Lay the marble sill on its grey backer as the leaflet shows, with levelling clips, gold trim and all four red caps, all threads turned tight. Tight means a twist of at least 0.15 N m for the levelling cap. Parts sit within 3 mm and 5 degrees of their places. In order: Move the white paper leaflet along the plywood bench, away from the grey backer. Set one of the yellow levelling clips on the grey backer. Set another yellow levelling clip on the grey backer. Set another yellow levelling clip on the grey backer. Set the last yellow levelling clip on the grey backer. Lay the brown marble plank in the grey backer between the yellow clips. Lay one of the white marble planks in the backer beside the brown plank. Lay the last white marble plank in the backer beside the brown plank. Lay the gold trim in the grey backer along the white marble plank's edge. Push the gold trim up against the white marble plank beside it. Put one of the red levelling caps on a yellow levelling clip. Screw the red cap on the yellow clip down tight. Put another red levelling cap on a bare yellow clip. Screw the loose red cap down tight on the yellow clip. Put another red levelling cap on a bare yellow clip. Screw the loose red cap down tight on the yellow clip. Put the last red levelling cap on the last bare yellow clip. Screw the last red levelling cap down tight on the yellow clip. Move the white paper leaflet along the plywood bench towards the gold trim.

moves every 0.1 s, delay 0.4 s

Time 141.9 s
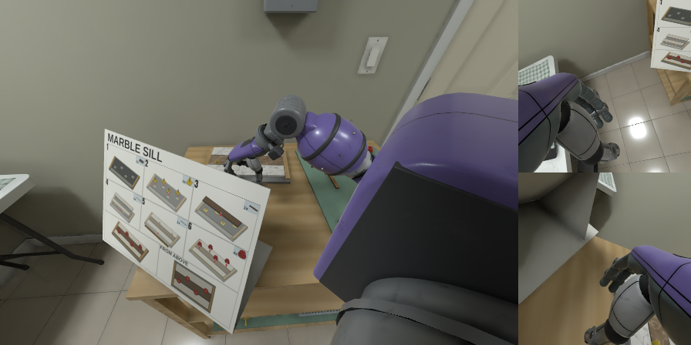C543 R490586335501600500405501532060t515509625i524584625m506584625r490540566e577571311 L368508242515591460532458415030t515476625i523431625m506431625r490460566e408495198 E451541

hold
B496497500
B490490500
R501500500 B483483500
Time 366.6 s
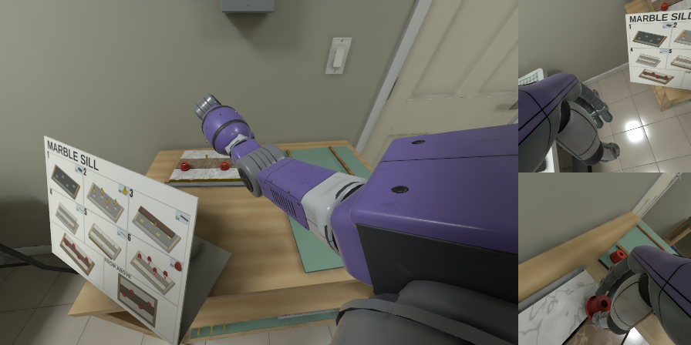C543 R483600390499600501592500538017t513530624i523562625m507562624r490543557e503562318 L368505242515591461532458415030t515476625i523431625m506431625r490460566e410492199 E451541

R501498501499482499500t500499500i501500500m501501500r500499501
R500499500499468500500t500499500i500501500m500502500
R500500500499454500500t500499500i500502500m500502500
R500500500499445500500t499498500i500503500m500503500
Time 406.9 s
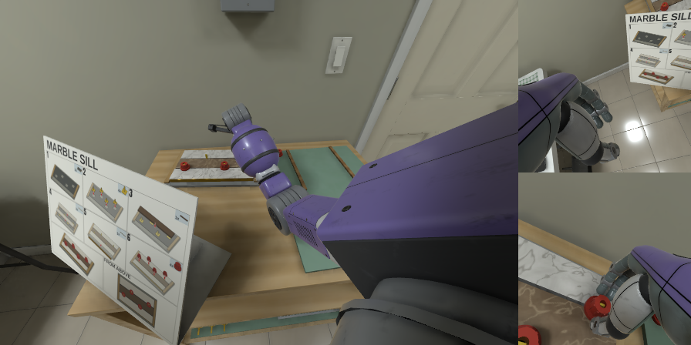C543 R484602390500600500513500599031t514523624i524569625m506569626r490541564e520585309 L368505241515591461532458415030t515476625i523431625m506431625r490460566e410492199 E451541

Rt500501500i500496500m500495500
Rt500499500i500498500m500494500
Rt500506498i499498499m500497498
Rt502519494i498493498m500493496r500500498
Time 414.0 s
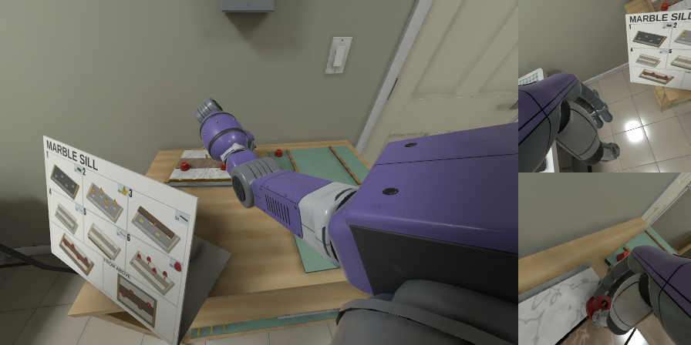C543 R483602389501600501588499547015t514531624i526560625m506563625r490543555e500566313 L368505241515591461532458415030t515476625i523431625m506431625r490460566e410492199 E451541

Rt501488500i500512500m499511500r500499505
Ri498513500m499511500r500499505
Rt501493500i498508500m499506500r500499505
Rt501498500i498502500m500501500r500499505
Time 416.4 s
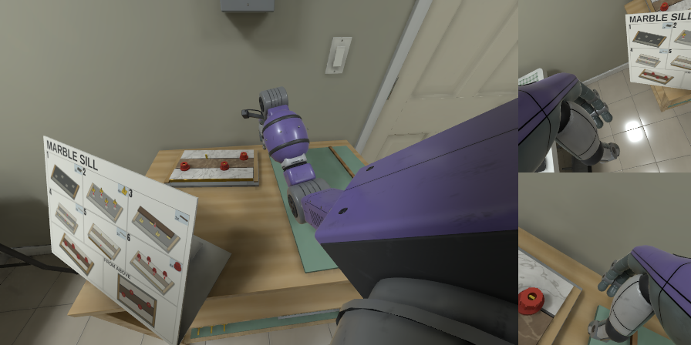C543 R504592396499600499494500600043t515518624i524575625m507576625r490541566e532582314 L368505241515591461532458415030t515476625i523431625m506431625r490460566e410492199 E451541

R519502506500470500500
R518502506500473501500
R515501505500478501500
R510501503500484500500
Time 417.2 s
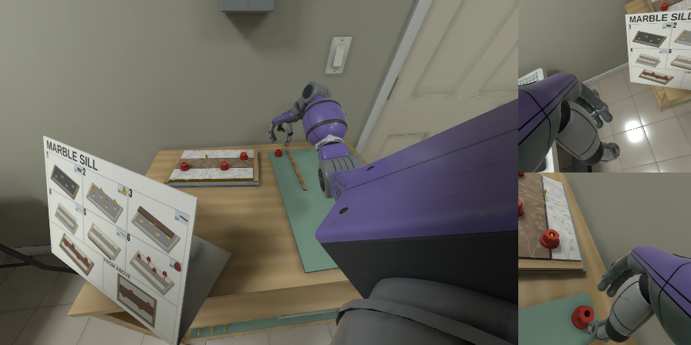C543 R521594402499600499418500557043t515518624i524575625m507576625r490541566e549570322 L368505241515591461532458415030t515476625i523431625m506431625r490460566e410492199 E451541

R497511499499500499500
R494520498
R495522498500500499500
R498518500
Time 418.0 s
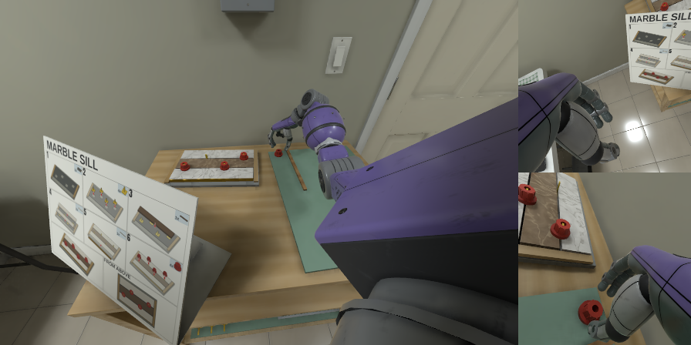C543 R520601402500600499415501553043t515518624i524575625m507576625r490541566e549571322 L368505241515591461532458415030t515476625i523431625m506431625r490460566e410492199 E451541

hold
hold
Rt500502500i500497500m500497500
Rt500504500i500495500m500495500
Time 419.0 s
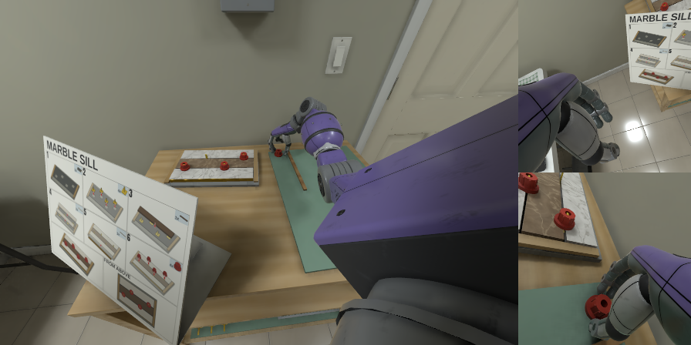C543 R520606402500600500415501553035t515521624i524571625m507571625r490541566e549573321 L368505241515591461532458415030t515476625i523431625m506431625r490460566e410492199 E451541

Rt500504500i500495500m500495500
Rt500504500i500495500m500495500
Rt500499500i500495500m500500499
Rt500506499i499497499m500496498
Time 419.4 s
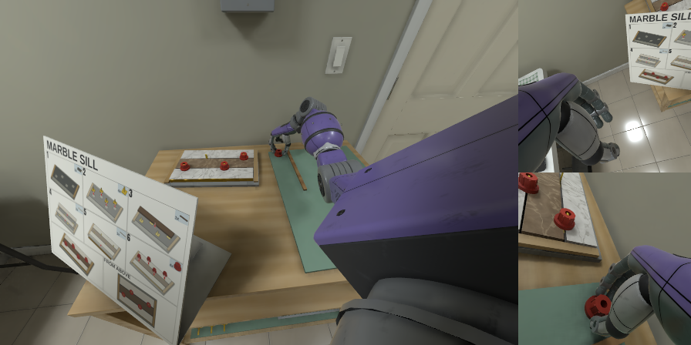C543 R520606402500600500415501553026t515524624i524565625m507565625r490541566e549573321 L368505241515591461532458415030t515476625i523431625m506431625r490460566e410492199 E451541

Rt501519495i498493497m499491496r500500498
Rt502526492i498490496m499489496r500500497
R500499500t503519494i499490496m499493497
R501496500t503521493i498487495m500492496r500500497
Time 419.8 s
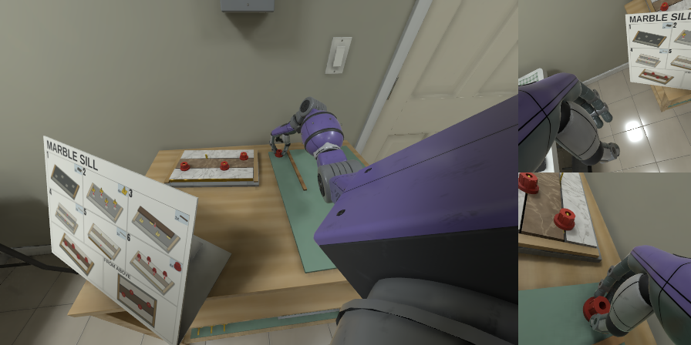C543 R520606402500600500415500553020t515526625i524560626m507562626r490541566e549573321 L368505241515591461532458415030t515476625i523431625m506431625r490460566e410492199 E451541

R501492500r500500497
R500486500
R500480500r500500497
R500477500
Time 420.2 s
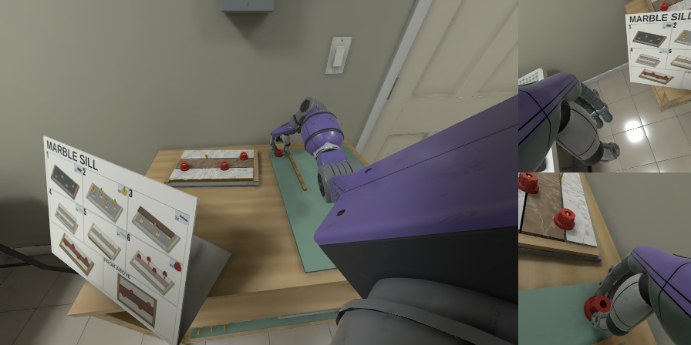C543 R520606402500600500415501553015t515529624i524561626m506559624r490541563e549573321 L368505241515591461532458415030t515476625i523431625m506431625r490460566e410492199 E451541

R500476500
R500485499r500501498
R500495500
hold
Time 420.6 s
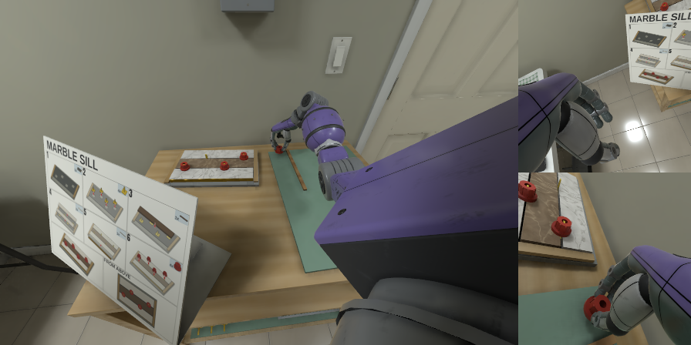C543 R520600402501600500415501553015t515529624i524561625m507559624r490541560e550571322 L368505241515591461532458415030t515476625i523431625m506431625r490460566e410492199 E451541

Rr500501499
B500500501
B501502510
B503505527
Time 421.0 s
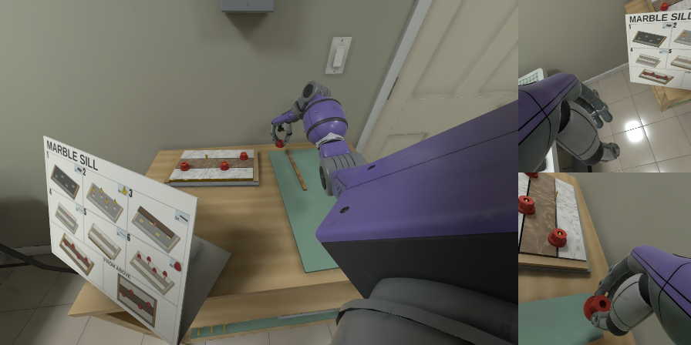C543 R520594402501600500415501553015t515529624i524561625m507559624r490542557e550569323 L368505241515591461532458415030t515476625i523431625m506431625r490460566e410492199 E451541

B505508545
B506509556
B506510560
B505510557
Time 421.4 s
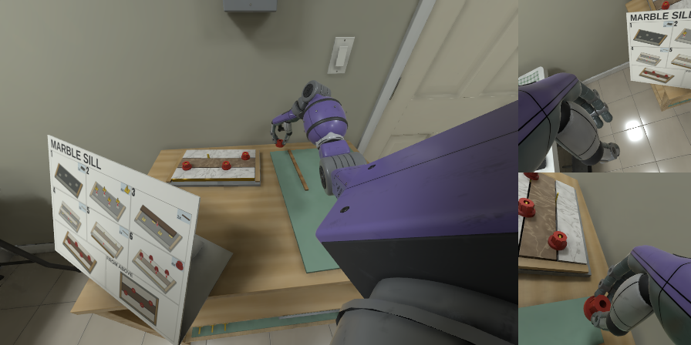C543 R520594402500600500415500553015t515529624i524561625m507559624r490543556e551569323 L368505241515591461532458415030t515476625i523431625m506431625r490460566e410492200 E451541

B504508546
B503505530
B502502512
hold
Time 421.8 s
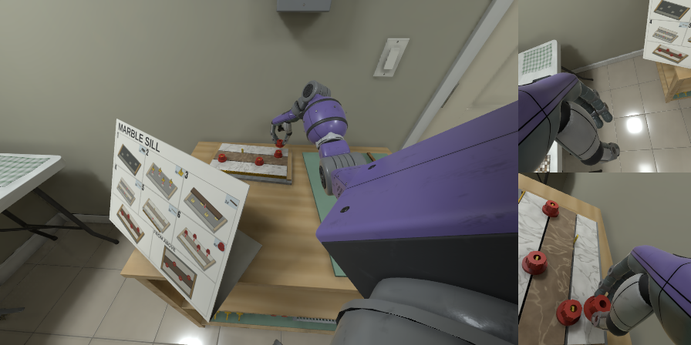C543 R520594402500600499415501553015t515529624i524561625m507559624r490543556e550569323 L368505241515591461532458415030t515476625i523431625m506431625r490460566e410492199 E451541

R501500500501500501500
hold
hold
hold
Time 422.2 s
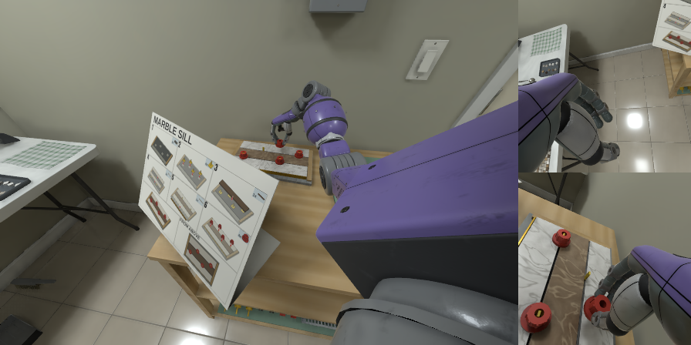C543 R520594402501600500415501553015t515529624i524561625m507559624r490543556e550569323 L368505241515591461532458415030t515476625i523431625m506431625r490460566e410492199 E451541

hold
hold
R498499500500499500500
R490495501500495500500
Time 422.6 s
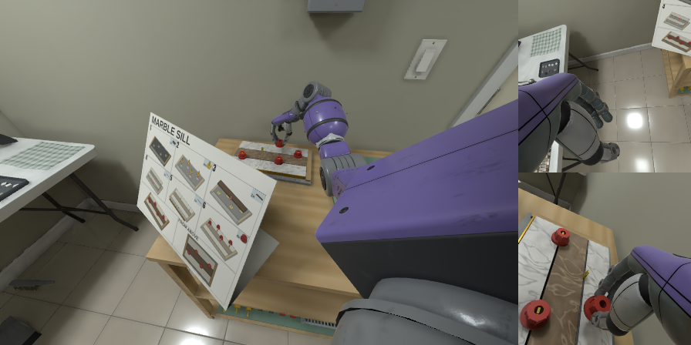C543 R520594402500600501415500553015t515529624i524561625m507559624r490543556e550569323 L368505241515591461532458415030t515476625i523431625m506431625r490460566e410492199 E451541

R480491502500491500500
R471488503500488500500
R468487503500486500500
R471487503500487500500
R477490503500490500500
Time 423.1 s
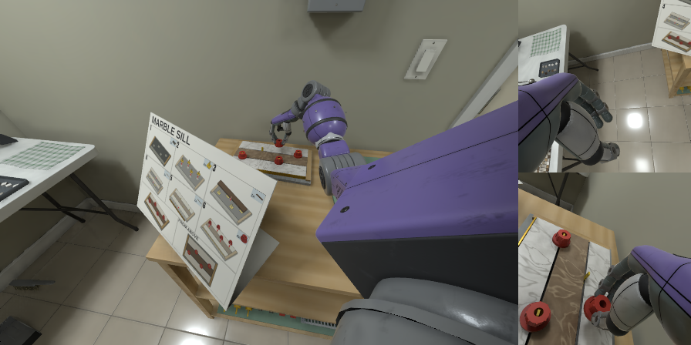C543 R518593402500600500414500550015t515529624i524561625m507559624r490543556e549568324 L368505241515591461532458415030t515476625i523431625m506431625r490460566e410492199 E451541

R488495502500494500500t503520493m499492497
R496498500
hold
R500500500
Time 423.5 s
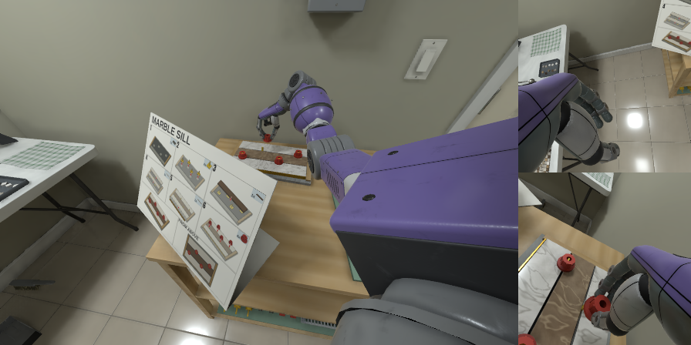C543 R506588403500600500406500533015t515529624i524561625m507559624r490543556e541559329 L368505241515591461532458415030t515476625i523431625m506431625r490460566e410492199 E451541

R500502500
R499513501
R498524501500501500500
R499525501
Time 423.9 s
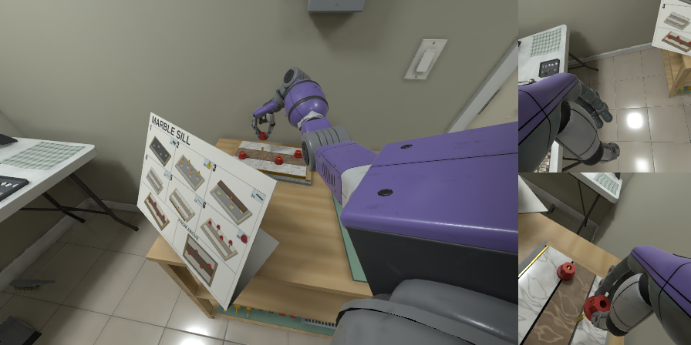C543 R503586403500600500404500528015t515529624i524561625m506558624r490543556e538556330 L368505241515591461532458415030t515476625i523431625m506431625r490460566e410492199 E451541

R500520501
R500515500
R500511499
R500506500
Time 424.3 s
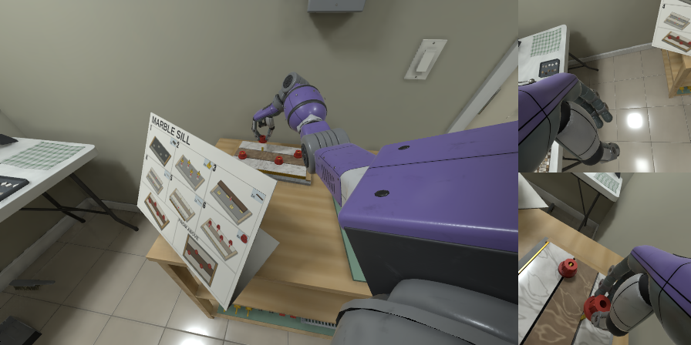C543 R502592403500600500404500528015t515529624i524561625m506558624r490543556e538558329 L368505241515591461532458415030t515476625i523431625m506431625r490460566e410492199 E451541

hold
Rt503522493i498486495m500492496
Rt503525491i497484494m500490495
R500501500500502500500t503527490
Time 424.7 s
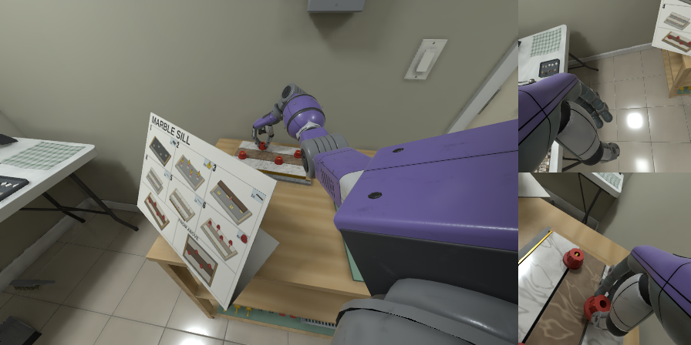C543 R502599403500600500404500529015t515529624i524561625m506558624r490543556e538560328 L368505241515591461532458415030t515476625i523431625m506431625r490460566e410492199 E451541

R501501499500511500500t503523492i497486495m499492496
R502500497500524500500t502520494i498488496m499493497
R501501497500539499500t502515496i499490497m500495498r500501499
R501501498499551500500i499488496e498538477
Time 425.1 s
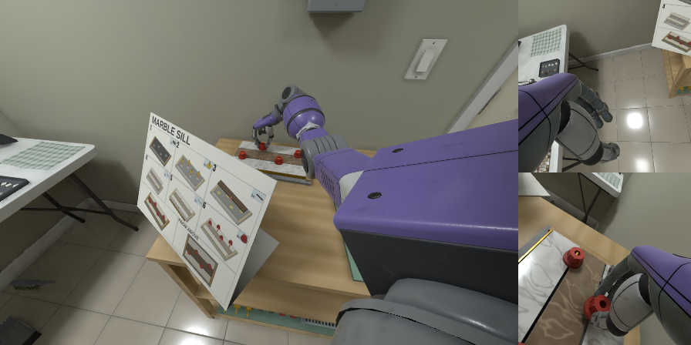C543 R502599403500600500404500529015t515529624i524561625m506558624r490543556e538560328 L368505241515591461532458415030t515476625i523431625m506431625r490460566e410492199 E451541

R500501499500557500500t503514496
R500501499500558500500t503513496i498489496
R499501499500558500500
R499501499500558500500t504512496
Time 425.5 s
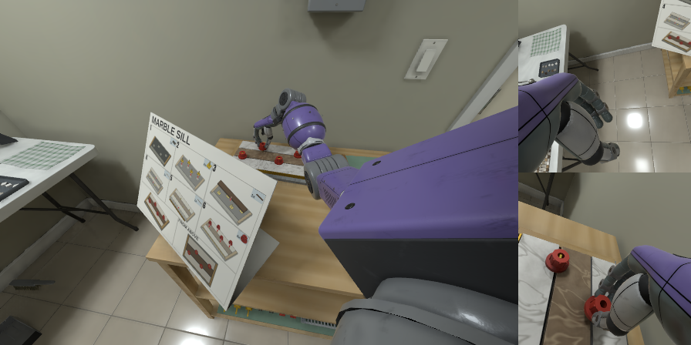C543 R503599403500600500425500567016t514530624i524561626m506559625r490543556e541571323 L368505241515591461532458415030t515476625i523431625m506431625r490460566e410492199 E451541

R499501499500558500500t503512497m499495498
R499501499500554499500i498490497
R499500499500535499500
R499500499500513499500
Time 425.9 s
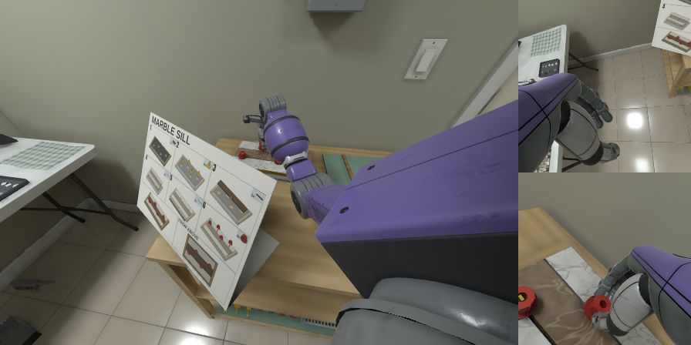C543 R503599403500600500501500600016t514529624i524561625m507559624r490544555e533580316 L368505241515591461532458415030t515476625i523431625m506431625r490460566e410492199 E451541

Ri498491497
hold
R499500500t502509498i499493498m500497499
R499499500500498500500t501503499i500497499m500499499
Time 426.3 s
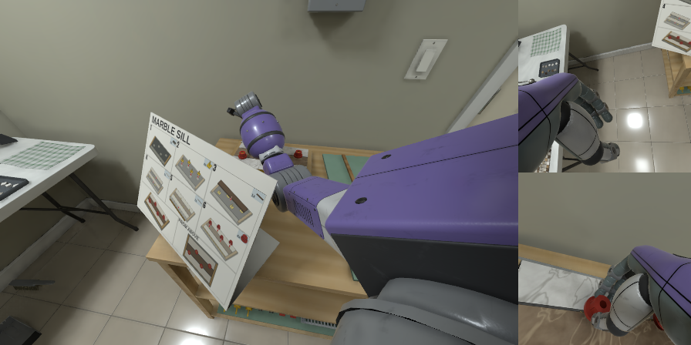C543 R503599403500600500559500581016t515529624i524561626m506559624r490544555e520575317 L368505241515591461532458415030t515476625i523431625m506431625r490460566e410492199 E451541

R499498499500494500500t500499500i500501500m500501500
R499498499499482500500t500499500i500501500m500501500
R499499500499469500500t500498500i500501500m500502500
R499499500500457501500t500497500i500501500m500502500
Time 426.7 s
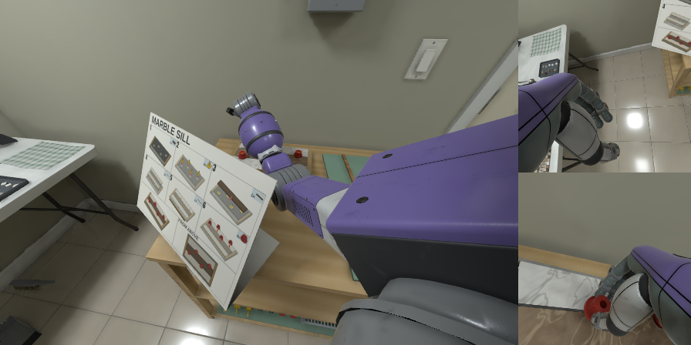C543 R503599403500600500559500581016t515529624i524561626m506559624r490544555e519574317 L368505241515591461532458415030t515476625i523431625m506431625r490460566e410492199 E451541

R500500500500450501500t500494500i500506499m500507500r500499502
R500500500500447501500t500494500i499509499m500511500r500498506
R500500500500446501500t500497500m501511500r500497507
R501499500500446501500i500503500m501505500r500498507
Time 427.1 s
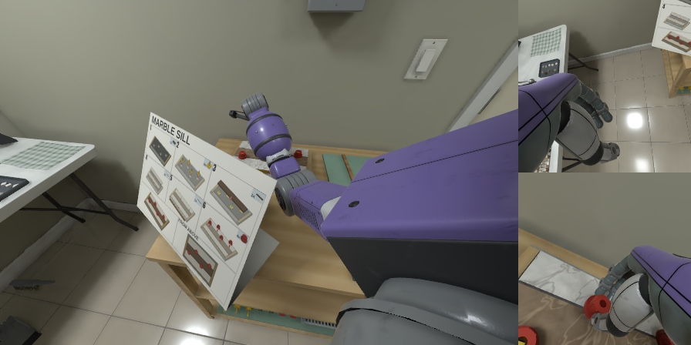C543 R503598402501600499529501596021t515527624i524564626m506562625r490544555e524578316 L368505241515591461532458415030t515476625i523431625m506431625r490460566e410492199 E451541

R501499500500446501500r500499505
R500500501500449501500m500498500
R500500501500453500500i500499500r500500502
R501499500500467501500
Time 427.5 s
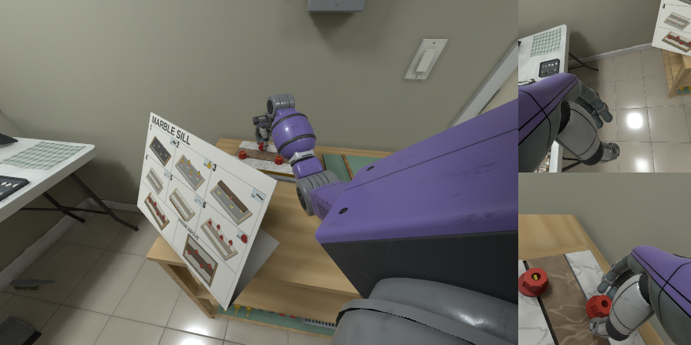C543 R503598402500600500453500588036t515522624i523573625m506573625r490541561e537579317 L368505241515591461532458415030t515476625i523431625m506431625r490460566e410492199 E451541

R501499499500485501500
hold
hold
R501501501500502499500i500499500
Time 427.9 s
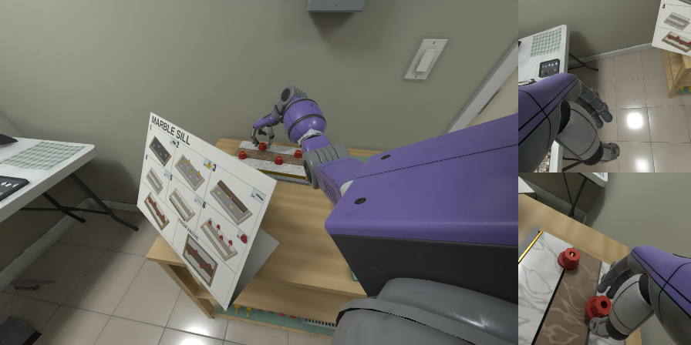C543 R502598403500600500409500541035t515522624i524572625m506572625r490540565e540565326 L368505241515591461532458415030t515476625i523431625m506431625r490460566e410492199 E451541

R501502502500503499500t500506500i500493500m500494500
R500502501500504499500t500511500i500489500m500489500
R500501500500507500500t500501500i500499500m500500501
R500500500500512500500t501505499i500498499m500499499r500500499
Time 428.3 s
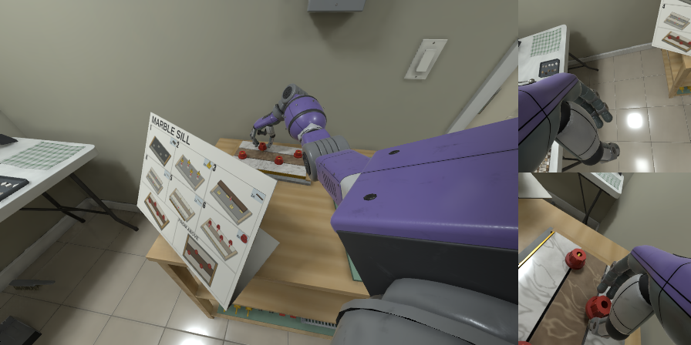C543 R503598402500600500404500529035t515522624i524572625m506572625r490540566e539561328 L368505241515591461532458415030t515476625i523431625m506431625r490460566e410492199 E451541

R500501500500519500500t501510497i499495498m500497498r500500497
R499502500500532500500t501515496i499491498m500492497e502529484
R499501500500543500500m500494499r500500497
R500501500500548500500t502512497r500500497
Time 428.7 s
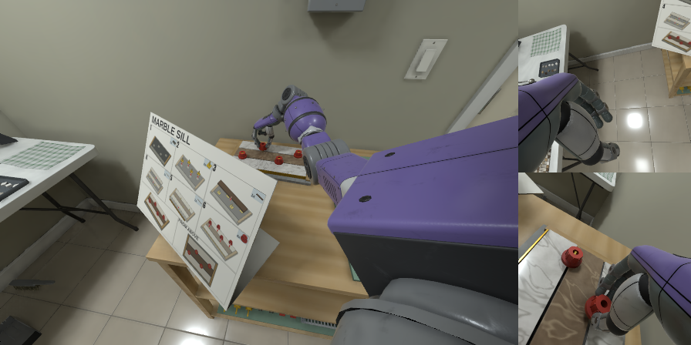C543 R503599403500600500407500537023t515528624i524566626m506566625r490540566e540563327 L368505241515591461532458415030t515476625i523431625m506431625r490460566e410492199 E451541

R500501500500547500500t503512497
R499501500501545500500r500500497
R499501501501545499500
R499501501500544499500r500501497
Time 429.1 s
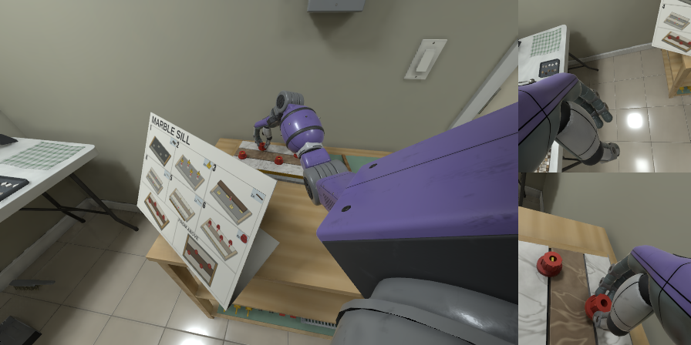C543 R503599403501600500437501578017t514531623i524563625m506563624r490540562e541574321 L368505241515591461532458415030t515476625i523431625m506431625r490460566e410492199 E451541

R500502501500545499500
R500501501500546499500
R500501501500543499500t504512497r500501498
R500501501500527499500
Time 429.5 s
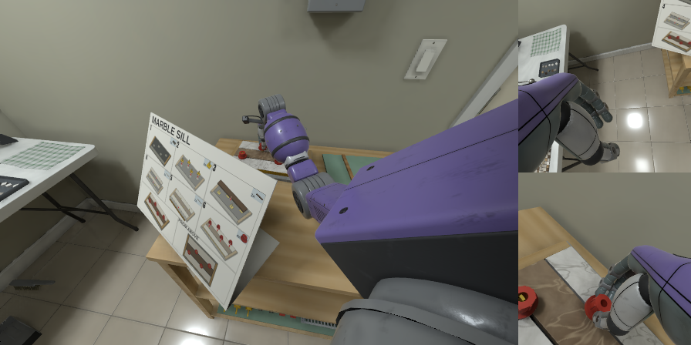C543 R503599403500600500499500600016t514531624i524563625m506562624r490540559e535580316 L368505241515591461532458415030t515476625i523431625m506431625r490460566e410492199 E451541

hold
hold
hold
R500500501499498500500t503510497i499496499m500498499r500501500
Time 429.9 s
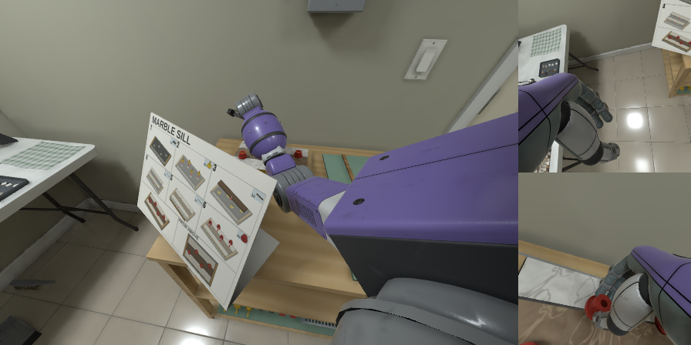C543 R503599403500600500553500585016t514531624i524563625m506562624r490542557e521575317 L368505241515591461532458415030t515476625i523431625m506431625r490460566e410492199 E451541

R500498501499494500500t501503500i500499500m500499500
R500499501499482500500t500499500i500501500m500501500r500499500
R500499501500468500500t500499500i500501500m500501500r500499500
R501499500500456500500t500498500i500502500m500502500
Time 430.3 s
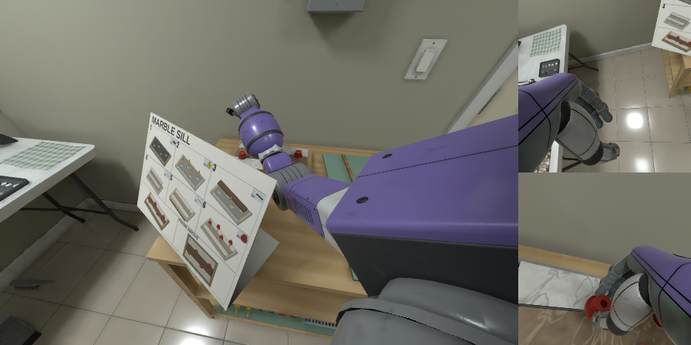C543 R503599403500600500560500580017t514531624i524563625m506562624r490542556e519574318 L368505241515591461532458415030t515476625i523431625m506431625r490460566e410492199 E451541

R500500500499449500500t500498500i500502500m500503500
R500500500499447500500t500495500i500506500m500507500r500500502
R500500500500446501500t500494500i500506500r500499505
R500500500500446501500t500496500m500505501r500498506
